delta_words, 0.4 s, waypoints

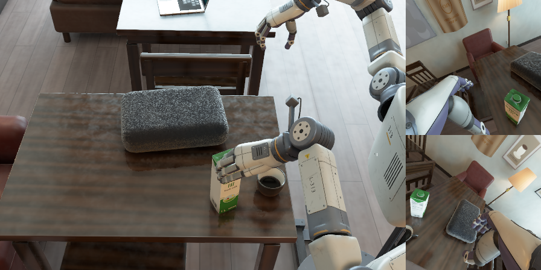R 233 778 1084, 0 100 0, -100 0 -1, 56, tips 15 12 124, 21 82 126, 4 83 125, -12 84 122, -27 82 110. L 119 843 674, -8 96 28, 99 6 8, 96, tips 15 12 123, 21 -106 124, 4 -106 125, -13 -107 122, -28 -104 102. Camera 1209, 2 74 68, 100 -2 0

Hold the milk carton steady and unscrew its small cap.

R right 0 close 24t500508500i500491500m500490500r500491500l500495500 L right 4 down 35 away 11 tipaway 17 ccw 4 tipleft 3
